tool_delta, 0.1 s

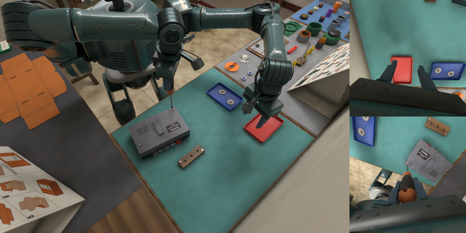R -43 460 447, -10 99 11, -28 8 -96, 32. L 239 565 369, 0 100 0, -46 0 89, 55. Base. Camera 676, -4 83 56, 100 5 0

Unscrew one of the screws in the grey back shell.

R500496499506501559468 L500500500 B500500500
